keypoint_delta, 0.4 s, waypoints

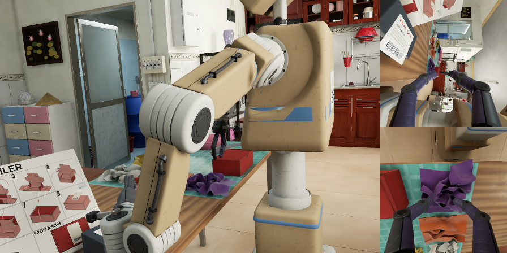R 94 355 1383, -14 99 -7, -48 -13 -86, 39, tips 0 -28 146, 0 27 147. L -156 289 787, -7 7 99, -8 -99 7, 26, tips 0 22 146, 0 -21 147. Base. Camera 1287, -1 16 99, 100 7 0

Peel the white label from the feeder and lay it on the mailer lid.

R501500501502501504498500496t500500500i500500500 L500499501501497500501506499t500500501i500499500 B503549501
